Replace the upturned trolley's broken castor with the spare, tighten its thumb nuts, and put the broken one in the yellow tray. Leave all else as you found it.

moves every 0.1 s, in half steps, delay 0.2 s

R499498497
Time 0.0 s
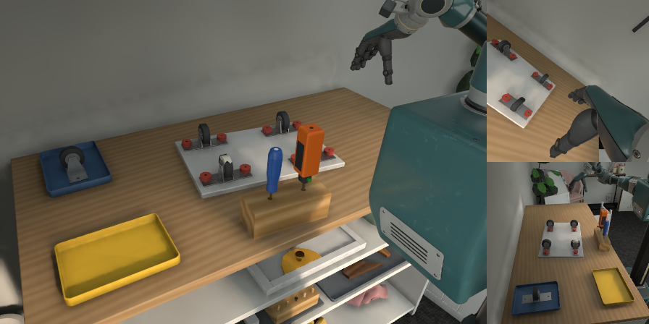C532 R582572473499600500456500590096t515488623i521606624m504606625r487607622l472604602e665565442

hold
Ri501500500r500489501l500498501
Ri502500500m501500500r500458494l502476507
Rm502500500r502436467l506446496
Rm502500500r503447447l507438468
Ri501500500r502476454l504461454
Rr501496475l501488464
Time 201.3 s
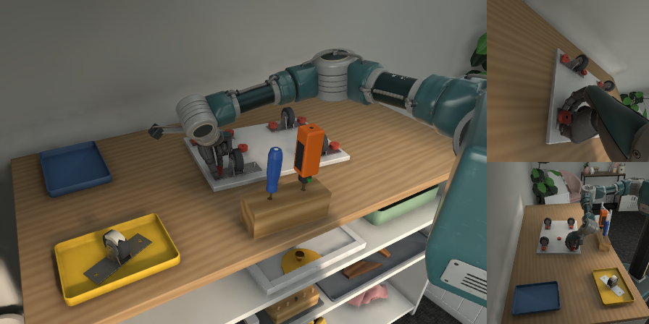C532 R485629446520598500499500600027t514526624i524568625m506568626r491542556l478541551e553566445

R504498495500382500500t500498500r500499501l500499501e589480551
R506498496500382500500t501499500r499500503l500500503
R506498496497382501500r499499504l500499503
R506498496497394501500t501505500i500495500m500495499r499499509l501498508
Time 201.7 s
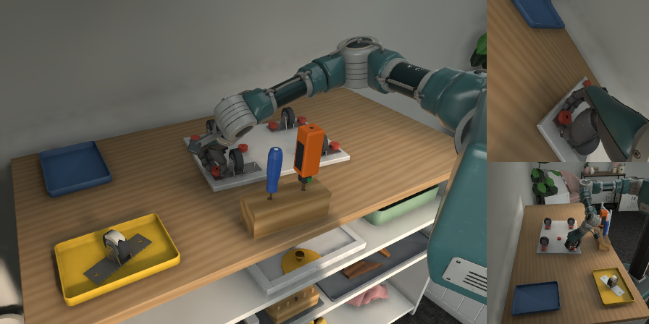C532 R485629446515598515427500568031t514524624i524570625m506570626r491542557l478541551e568561455

R504498500499416502500t502512498i499494499m500493498r500499506l501498505
R500498500499456502500t504531489i498485496m500484494r500500502l501500502
R499498497499508502500t505538482i497480493m499481491r500500497l501500497e498486499
R497498497499556502500t503535483i498481493m499483492r500500497
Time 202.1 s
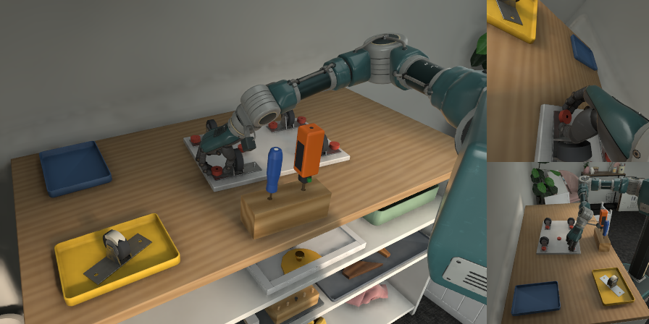C532 R486629446502598521400500506024t516529624i523568625m506567625r490541565l479539558e585561461

R495498496500592500500t503535484i498480493m499482492r500500497l500500498
R494496500500612500500t503531486i498481494m500483493r500500497l500500498e415510470
R493496501502618501500t502527489i498485495m501486494l500501498
R495496502503618499500t502522492i498488497m501489496r500501497l500501498e401512452
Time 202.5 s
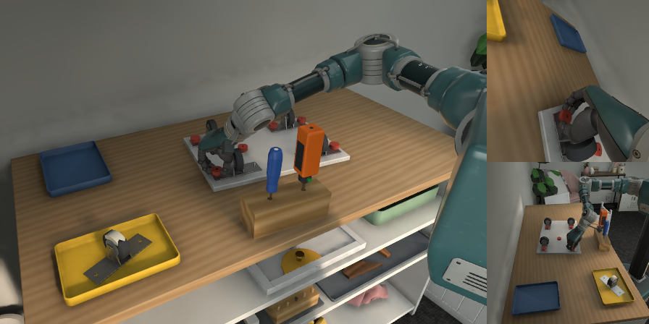C532 R486630446510598517413500550020t515531623i524566625m505566624r490541561l479539555e579560459

R495496502503620499500t502517495i498492498m500492498l500501498
R497496501503608499500t501510498i499496499m499495499r500500499l500500499
R498496499501586498500t501502500i500499500m499499500r500499501l500499501
R501496498501540498500t501500500i500501500m500500499
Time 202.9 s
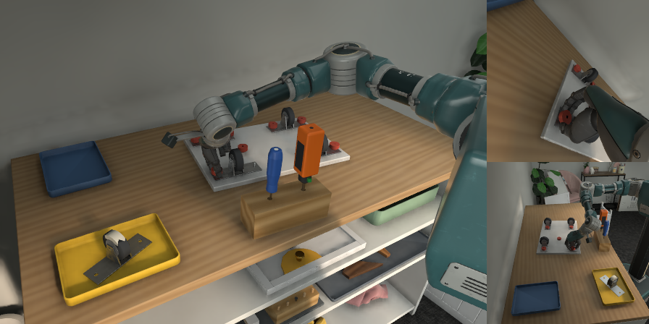C532 R485629446520598503482500598022t514529624i524566625m506566625r490542558l478540553e559563450

R501496496500474500500t501500499i500502500m500501499e513488510
R504498495500420500500t501499499m500501499
R505498493500394500500t501498500i500503500m500502500
R505502493500386500500t500498500i500502500m500503500e585480551
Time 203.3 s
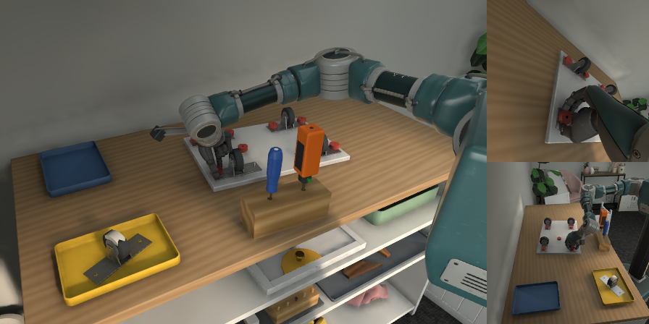C532 R485629446520598502490501599026t514527624i524567625m506568625r490540559l478539554e554565446

R504500495500384500500t500498500e593480548
R506500496500386500500t500497500m501500500r500500502l501500502
R505498498499390502500m501500500r500500504l501499502
R505498498497404501500l501499503
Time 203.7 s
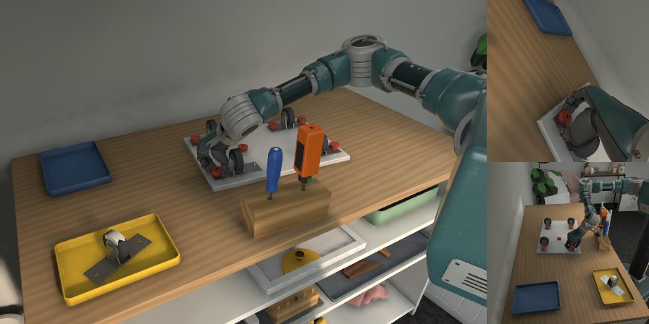C532 R485629446513598517419500558030t514525624i524570625m506571625r490540559l478539554e571561456

R503498499499434502500i500501500r500501503l500500502
R500498500499464502500r500500502l500500502
Rr500500502
Rr500500502l500500502
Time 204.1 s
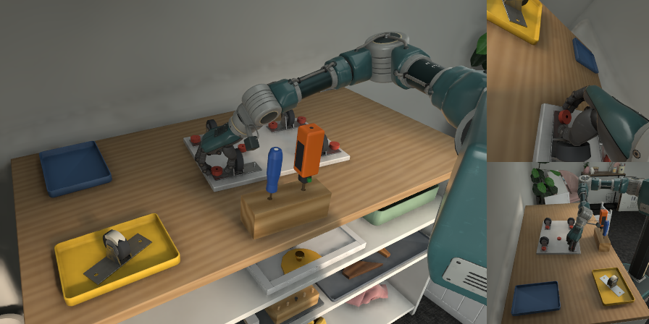C532 R486629446500598522400500502032t514523624i524570625m506570625r490541563l479539557e585560461

R501498498499500502500r500500502
hold
R501500498500500500500e496490499
R501500498
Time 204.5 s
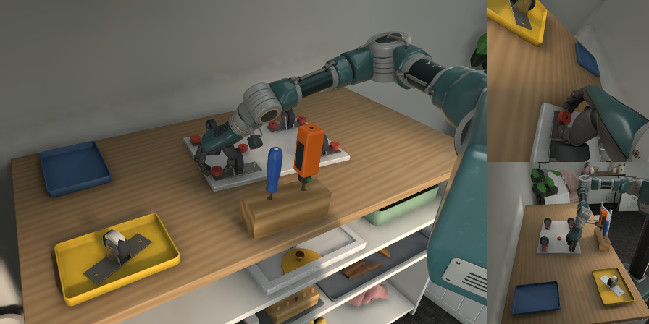C532 R485629446499598521400499499033t514523624i524571625m506570625r490541566l479539559e587560461

hold
hold
R501500498500524500500
R499502497500550500500
